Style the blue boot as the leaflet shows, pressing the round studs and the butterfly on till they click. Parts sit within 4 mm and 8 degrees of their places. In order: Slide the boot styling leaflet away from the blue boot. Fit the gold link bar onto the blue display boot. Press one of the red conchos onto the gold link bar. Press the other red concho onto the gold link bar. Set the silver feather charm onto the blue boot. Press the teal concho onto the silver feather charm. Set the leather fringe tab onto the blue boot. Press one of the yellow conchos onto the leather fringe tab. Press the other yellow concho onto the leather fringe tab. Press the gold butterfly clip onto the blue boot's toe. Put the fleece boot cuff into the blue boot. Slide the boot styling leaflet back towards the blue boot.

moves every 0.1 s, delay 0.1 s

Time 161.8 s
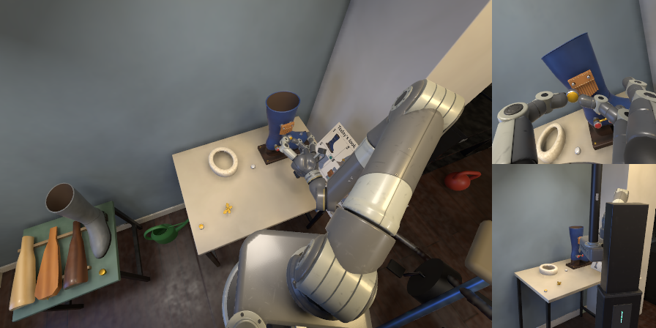C559 R548681389464500593581550531016t500477659i530595676m500517661r470594676e597585335 E505559

hold
R498500505
R497500510
R495500514
R495499516e488496506
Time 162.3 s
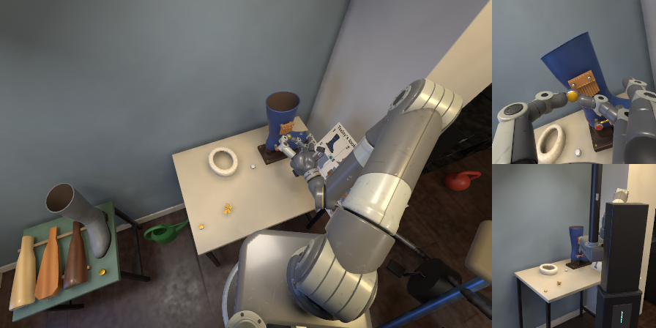C559 R547681391464500593581550531016t500477659i530595676m500517661r470594676e596585336 E505559

R496499514e489496506
R496500511500499500500
R497500507
R498500505
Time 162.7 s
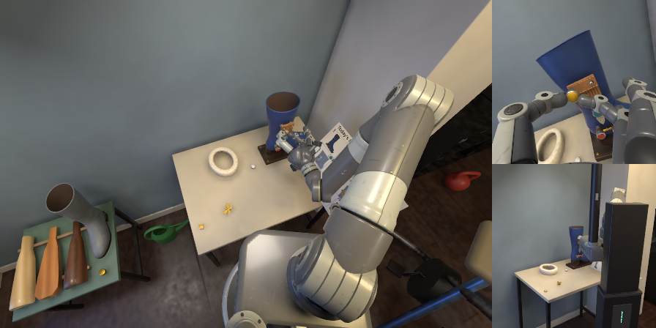C559 R545681397463500593580550532016t500477659i530595676m500517661r470594676e593584338 E505559

R498500505
R498500504
R499500503
R499499502
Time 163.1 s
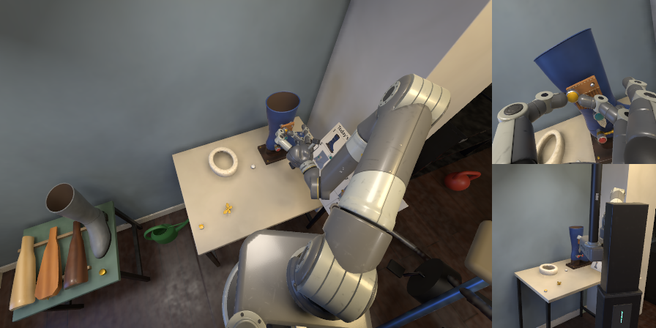C559 R544681399463500593580550532016t500477659i530595676m500517661r470594676e592584338 E505559

hold
R500500500
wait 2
R499500502
R498500505
